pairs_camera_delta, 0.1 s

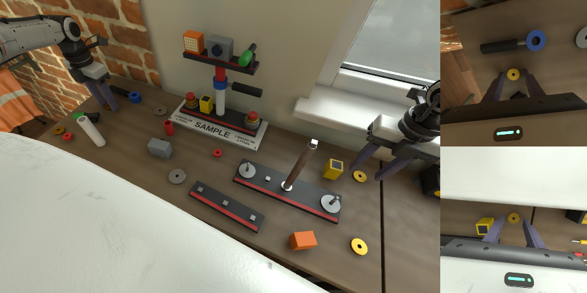R 394 65 541, 0 59 81, 88 38 -27, 53. L -408 -153 731, 0 59 81, 89 38 -27, 53. Base. Head 28 54. Camera 515, 0 -59 -81

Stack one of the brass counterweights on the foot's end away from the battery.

R: rotation rx=+0.0 ry=+0.0 rz=+0.0 | L: position x=+0 y=-1 z=-1 rotation rx=+0.1 ry=-0.1 rz=+0.0 grip=-40 | base forward=+0 left=+0 turn_left=+0.0
